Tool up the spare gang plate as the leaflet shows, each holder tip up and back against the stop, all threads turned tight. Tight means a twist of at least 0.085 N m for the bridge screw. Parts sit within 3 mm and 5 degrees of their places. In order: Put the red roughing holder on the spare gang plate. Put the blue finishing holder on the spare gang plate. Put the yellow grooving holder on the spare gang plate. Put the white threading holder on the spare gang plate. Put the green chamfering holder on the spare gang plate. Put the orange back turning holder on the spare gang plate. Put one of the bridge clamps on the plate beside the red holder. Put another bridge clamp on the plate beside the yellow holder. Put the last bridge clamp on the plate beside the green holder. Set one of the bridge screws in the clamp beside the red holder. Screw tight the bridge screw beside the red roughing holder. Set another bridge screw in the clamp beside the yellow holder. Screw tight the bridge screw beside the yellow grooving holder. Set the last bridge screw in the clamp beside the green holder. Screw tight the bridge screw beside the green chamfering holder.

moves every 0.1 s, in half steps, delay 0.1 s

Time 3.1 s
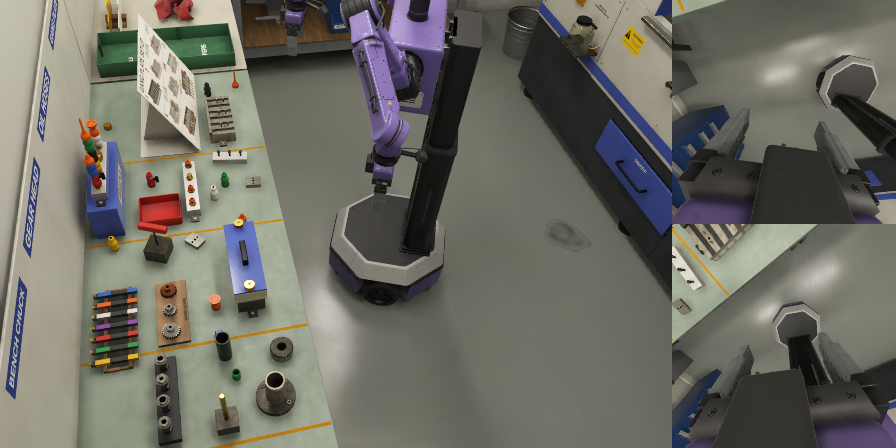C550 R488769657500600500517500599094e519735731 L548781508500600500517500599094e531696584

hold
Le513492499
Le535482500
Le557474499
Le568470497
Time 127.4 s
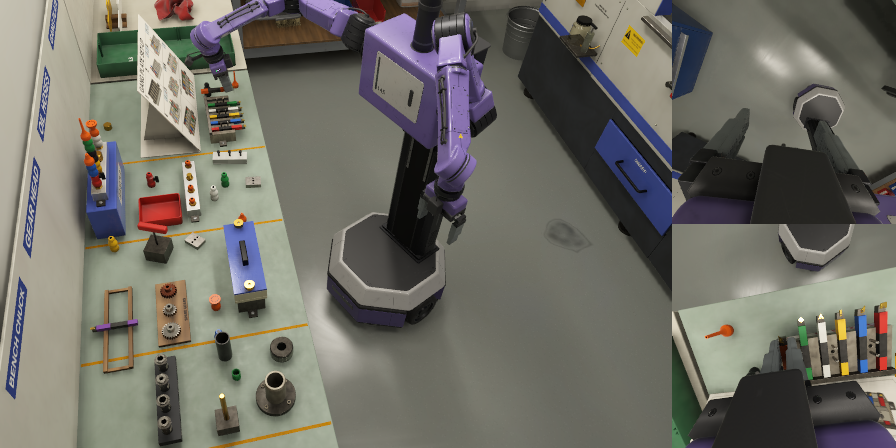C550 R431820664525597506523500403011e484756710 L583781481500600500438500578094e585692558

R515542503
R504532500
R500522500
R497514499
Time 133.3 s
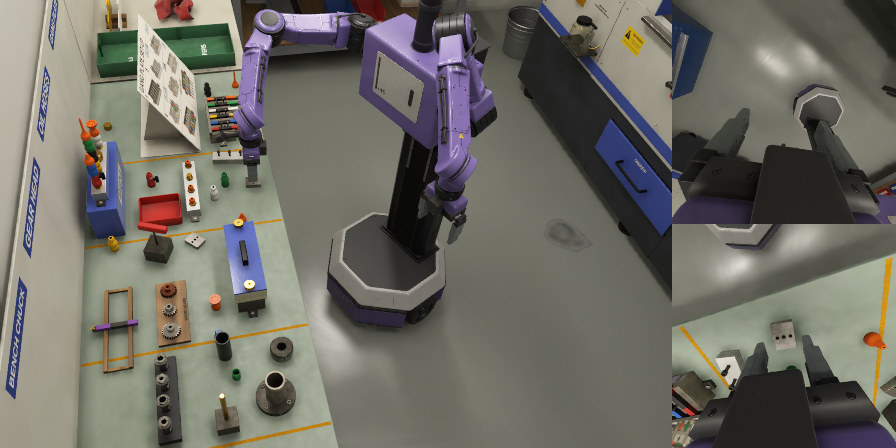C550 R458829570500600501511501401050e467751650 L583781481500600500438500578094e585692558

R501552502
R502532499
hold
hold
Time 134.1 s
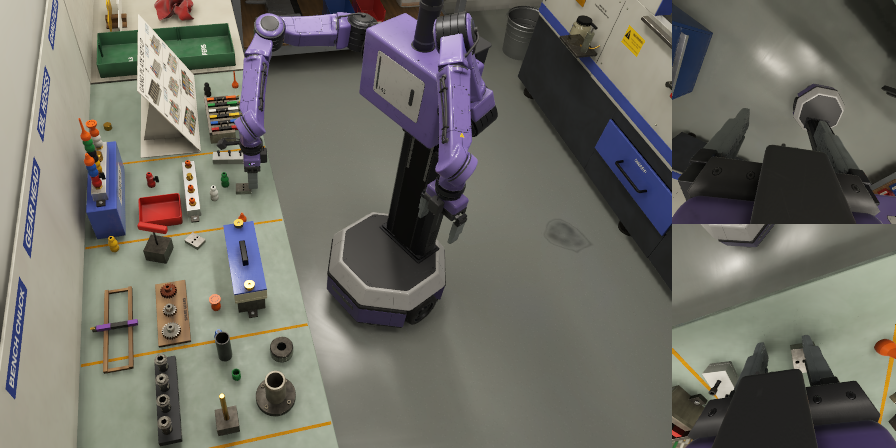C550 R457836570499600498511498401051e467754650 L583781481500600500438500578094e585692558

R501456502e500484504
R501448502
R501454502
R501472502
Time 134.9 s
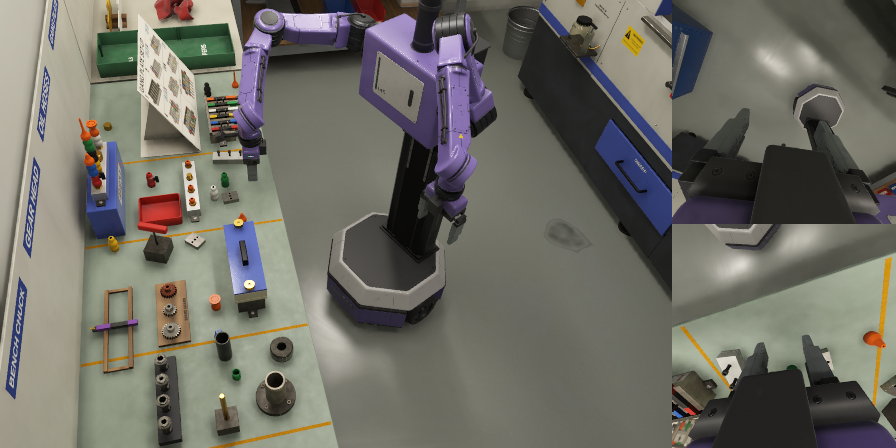C550 R457828570500600500511500401050e467751651 L583781481500600500438500578094e585692558

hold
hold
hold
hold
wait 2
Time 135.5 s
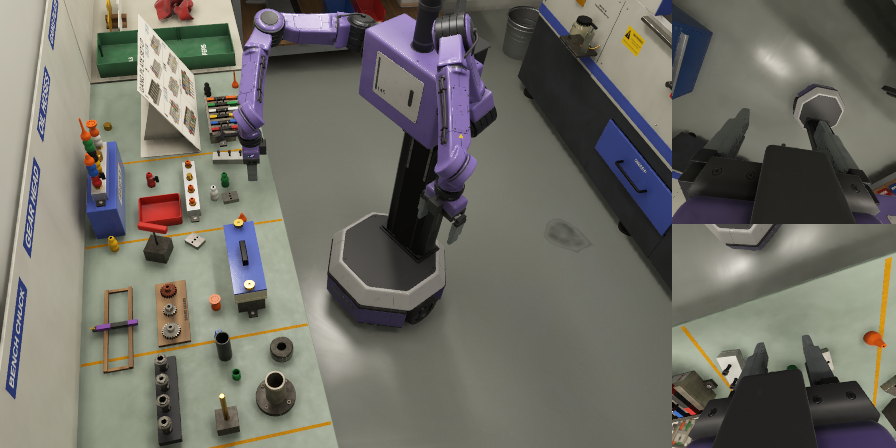C550 R457828571500600500511500401050e467751651 L583781481500600500438500578094e585692558

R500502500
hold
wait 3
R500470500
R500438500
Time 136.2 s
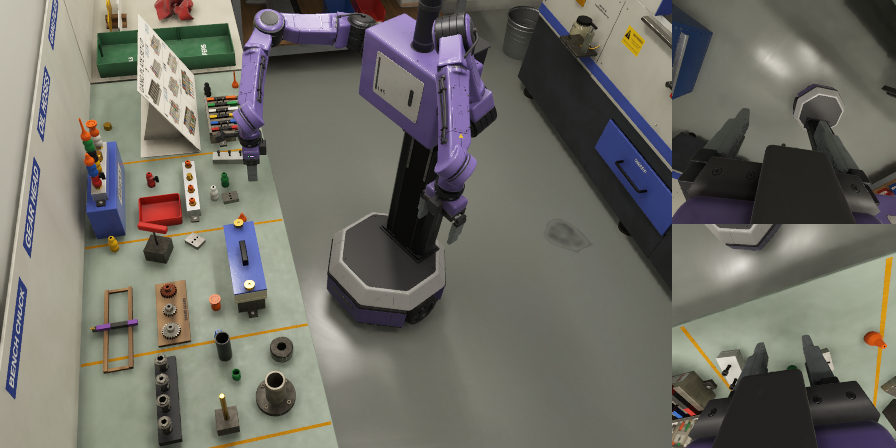C550 R457828571500600500511500401050e467751651 L583781481500600500438500578094e585692558

R499402498
R497382495e507452508
R492372486500496500500
R485374474500492500500
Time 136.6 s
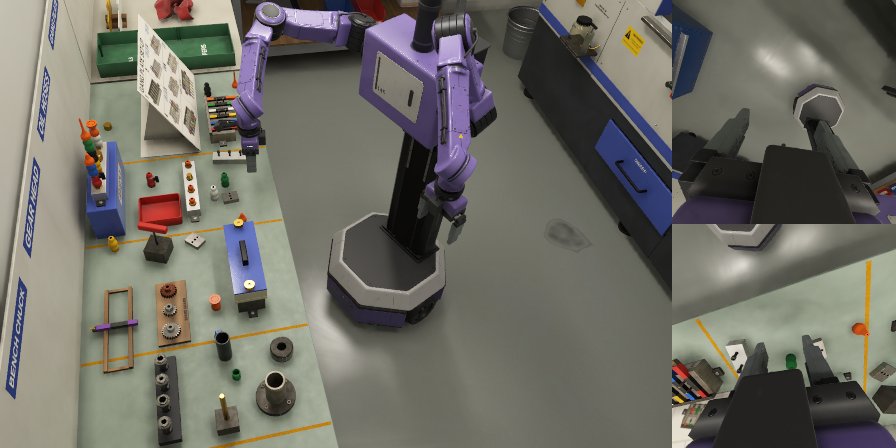C550 R457816570500600500511500401050e467745652 L583781481500600500438500578094e585692558

R472390452500488500500
R458416432500484500500
R449464416500482500500
R446514411500482500500e527538392
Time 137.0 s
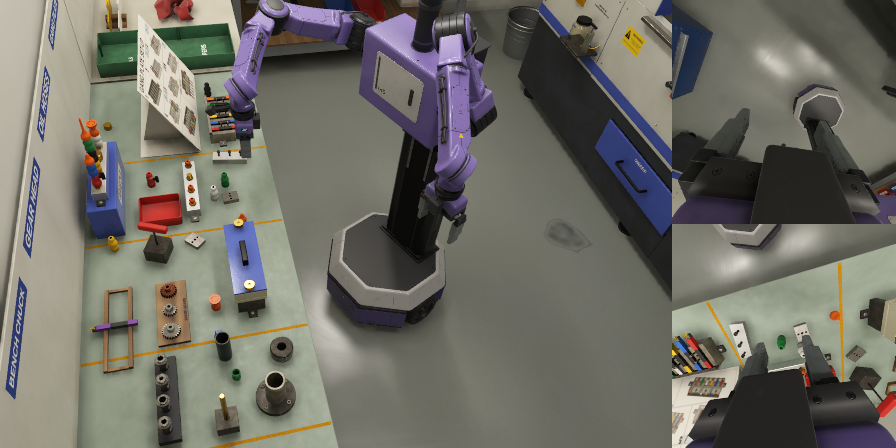C550 R453798564500600500517500401050e470738646 L583781481500600500438500578094e585692558

R455564422500484500500
R465600444500486500500
R478622466498488501500
R487628482498490501500
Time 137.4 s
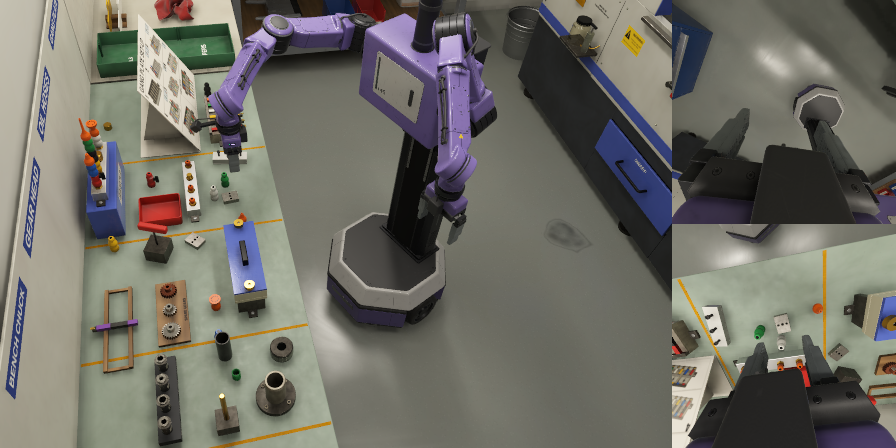C550 R446803552501600501526500403050e474745630 L583781481500600500438500578094e585692558

R495616491
R498596497499496503500e501550490
R499562498
R500534500
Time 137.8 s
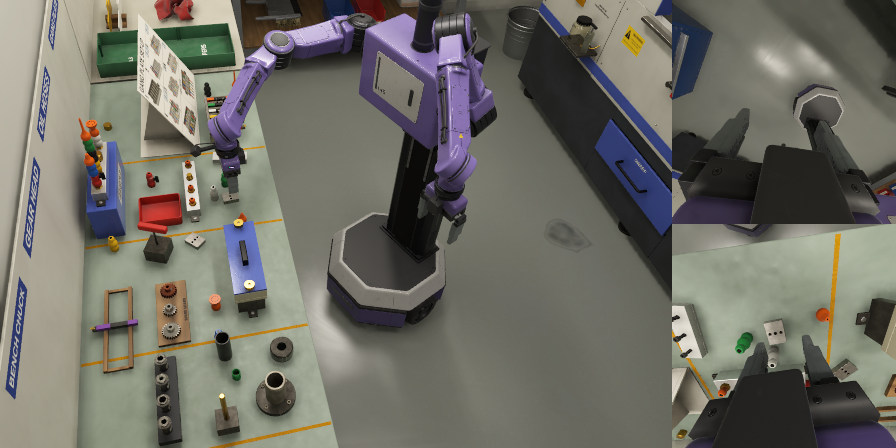C550 R444821549501600500530500405050e475754626 L583781481500600500438500578094e585692558

hold
hold
hold
hold
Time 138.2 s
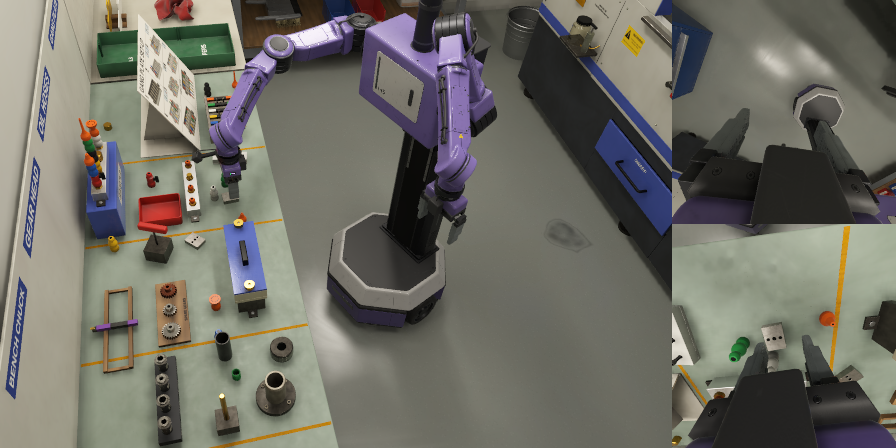C550 R444825549500600500530500405050e475757626 L583781481500600500438500578094e585692558

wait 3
R493514509
R488532516
R484554523
R484564523
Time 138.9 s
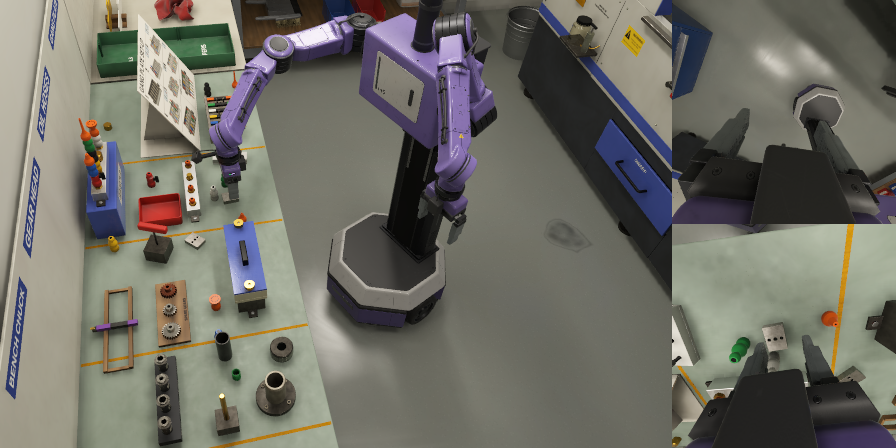C550 R443827550500600500530500405050e475757627 L583781481500600500438500578094e585692558

R487562517
R493552509
R498534504
hold
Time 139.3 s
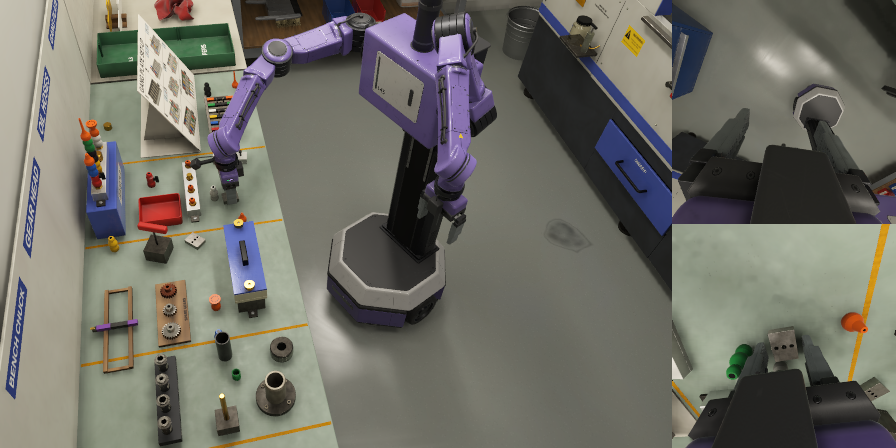C550 R441837553500600500530500405050e474762627 L583781481500600500438500578094e585692558

hold
R500500500
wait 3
R500500500500500500460
R500500500500500500460
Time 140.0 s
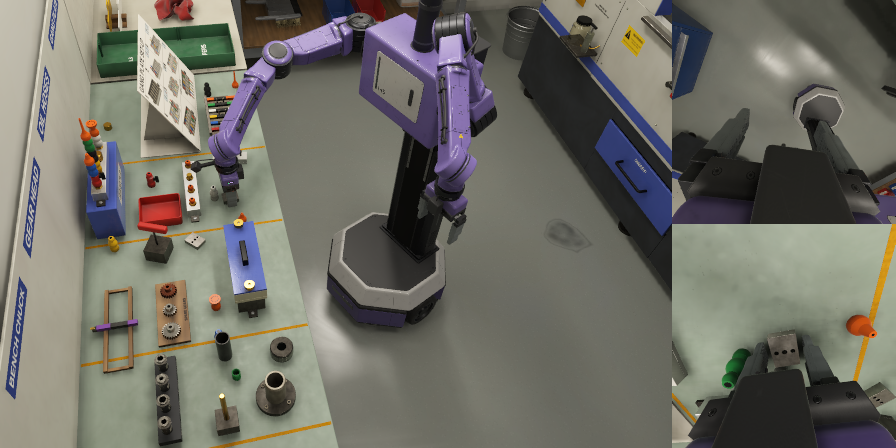C550 R441839553500600500530500405050e475763627 L583781481500600500438500578094e585692558

R500500500500500500460
hold
R500500500500500500460
R500500500500500500490
R500500500500500500490
R500500500500500500490
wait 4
R500466500
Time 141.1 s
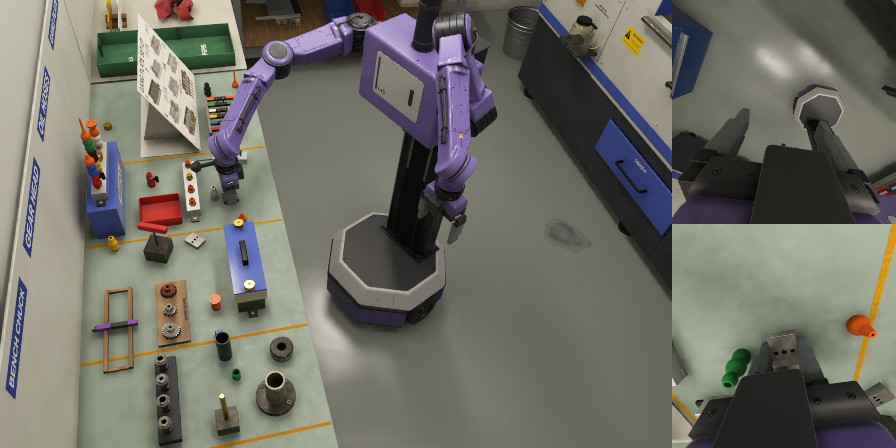C550 R441839553500600500530500405036e475763627 L583781481500600500438500578094e585692558

R500432500e492468514
R500392500500504500500e490454518
R501370502499510498500
R500358507500526500500
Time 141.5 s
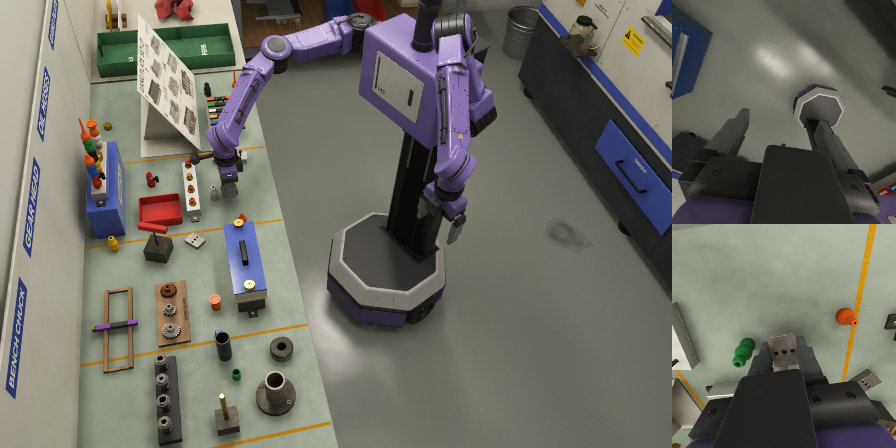C550 R441829553500600500529500404036e474759629 L583781481500600500438500578094e585691557

R497356515500544500500
R496366533500558500500
R492380553502566499500
R490402578501570497500e485438578
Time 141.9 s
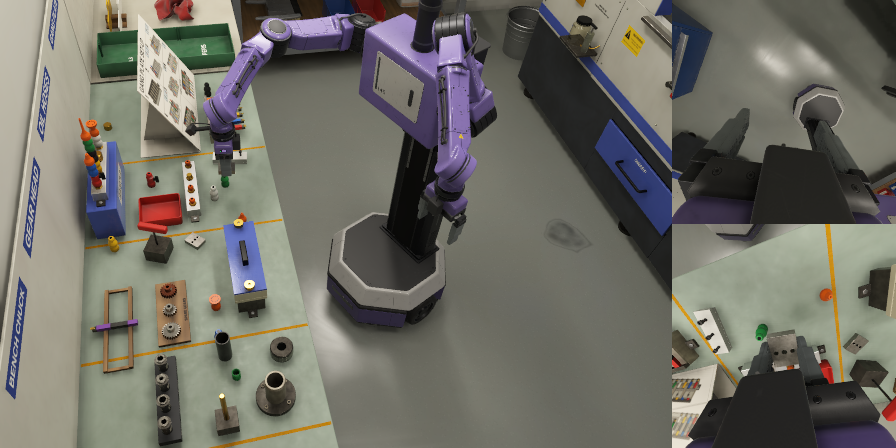C550 R441807556499600500507500400036e472747633 L583781481500600500438500578094e585692558

R484422600501570497500e483450598
R482448620499568498500
R478468633502566499500
R479484642502564499500
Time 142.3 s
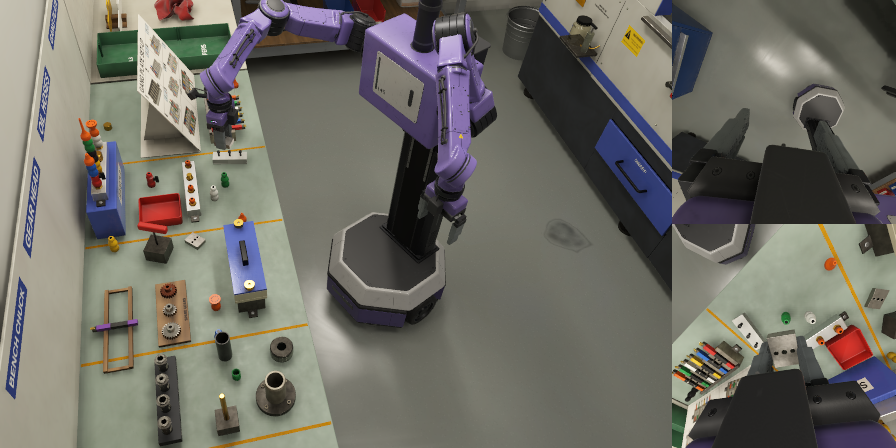C550 R438795571500600499470499405036e470738647 L583781481500600500438500578094e585692558

R478494645502562499500
R478498645502560499500e507500630
R478502645501560497500
R478510645502560499500
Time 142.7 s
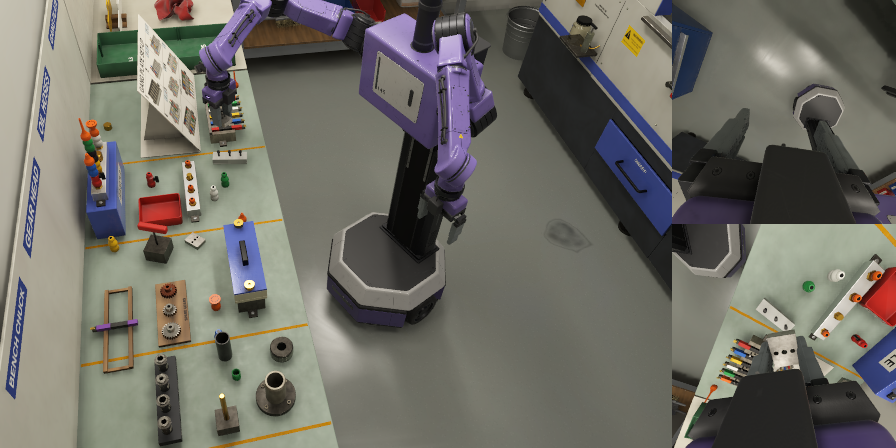C550 R434794594499600500440499420036e470735668 L583781481500600500438500578094e585692557

R477520643502562499500
R479538630502566499500
R482558615502568499500
R488582590500570500500
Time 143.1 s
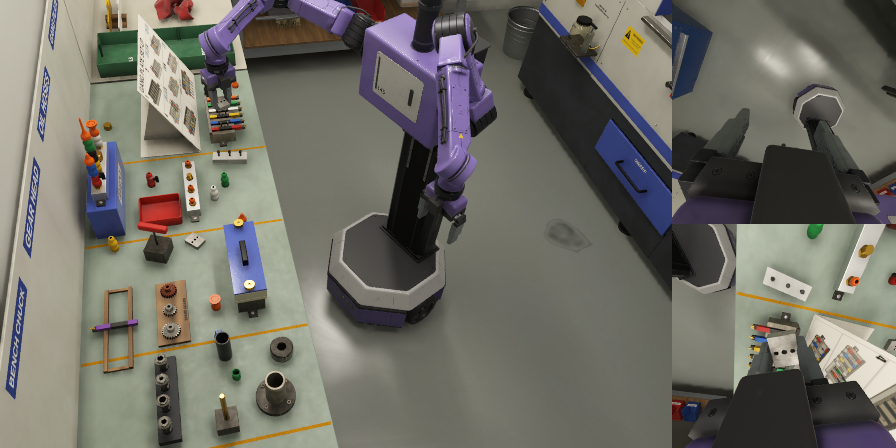C550 R431797615500600500416499445036e473738686 L583781481500600500438500578094e585692557

R491600568500564500500e512546549
R495602542500546500500
R498590524500526500500
R500560512
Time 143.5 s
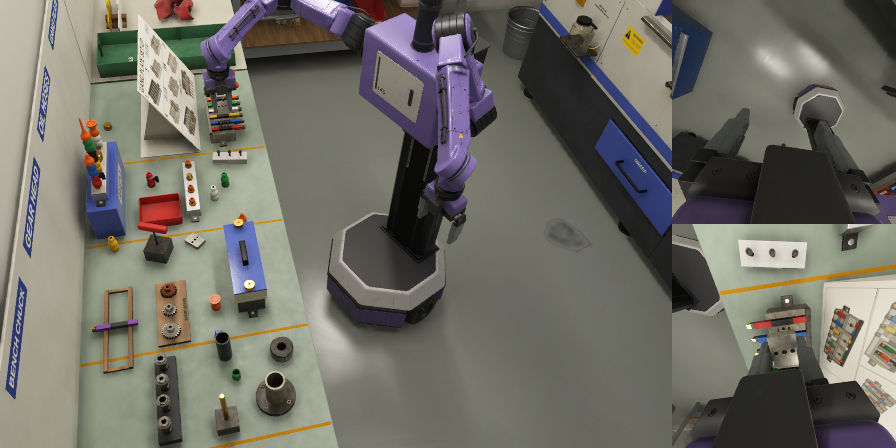C550 R429812626500600500403500474036e475744695 L583781481500600500438500578094e585692557

R500530504500504500500
hold
hold
hold
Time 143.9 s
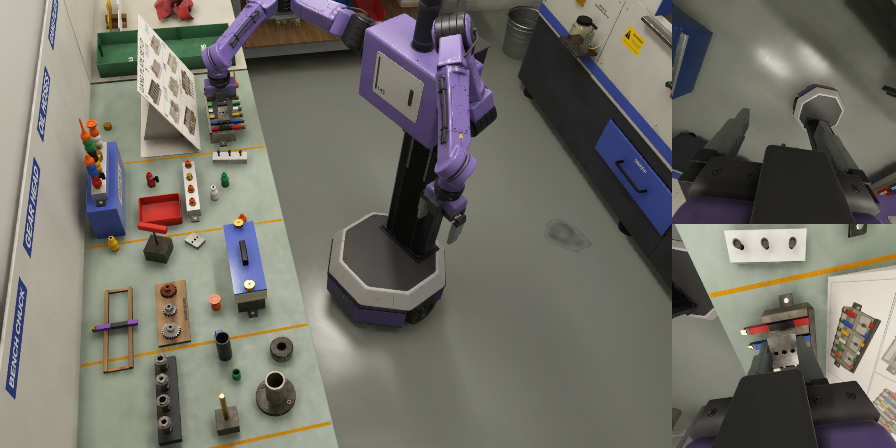C550 R429818627500600500403500477036e475746696 L583781481500600500438500578094e585692558

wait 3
R502514499
R500530500
R500538500
R500534500
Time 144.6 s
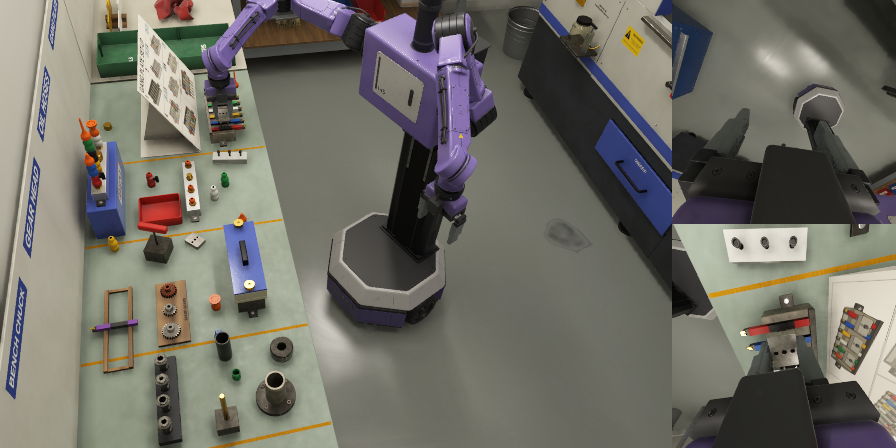C550 R429820627500600500403500477036e475747695 L583781481500600500438500578094e585692558

R500526500500500500500
R501520502
R503518501
R500516500
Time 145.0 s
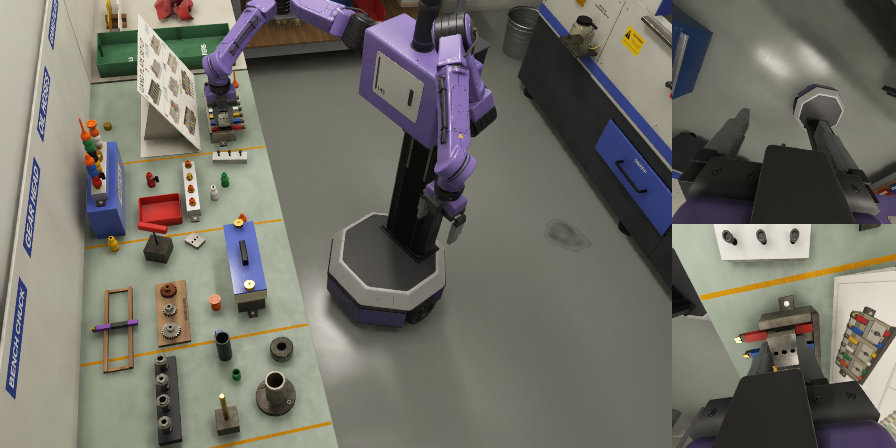C550 R429825627500600500403500477036e474748694 L583781481500600500438500578094e585692558

R500512500
hold
hold
hold
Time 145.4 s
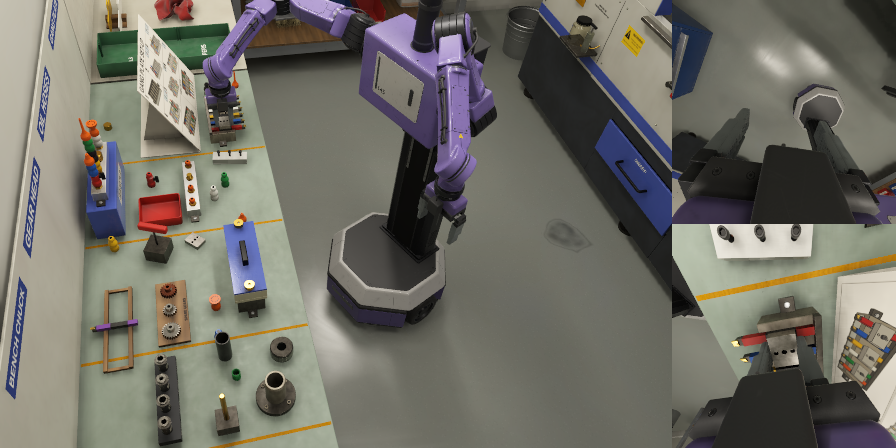C550 R429827627500600500403500477036e474748694 L583781481500600500438500578094e585692558

R500500500500500500510
R500500500500500500506
hold
hold
